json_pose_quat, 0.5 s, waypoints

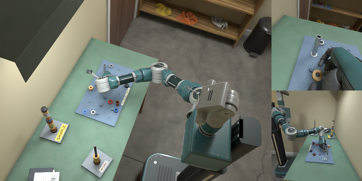R 607 -350 31, 38 -14 -91, -33 -94 1, 25, tips 17 19 107, 17 74 108, 6 43 74, -10 40 66, -21 39 59. Camera 335 460 1332, 3 -52 -85, -97 -22 10
{"arm": {"position": [0.607, -0.350, 0.031], "rotation": [0.038, 0.965, -0.162, 0.203], "gripper": 0.025, "thumb": [0.017, 0.019, 0.107], "index": [0.017, 0.074, 0.108], "middle": [0.006, 0.043, 0.074], "ring": [-0.010, 0.040, 0.066], "little": [-0.021, 0.039, 0.059]}}

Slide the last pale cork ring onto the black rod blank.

{"arm": {"position": [0.601, -0.356, 0.011], "rotation": [0.038, 0.965, -0.162, 0.204], "gripper": 0.017, "thumb": [0.017, 0.025, 0.106], "index": [0.017, 0.068, 0.107], "middle": [0.006, 0.043, 0.072], "little": [-0.021, 0.039, 0.058]}}
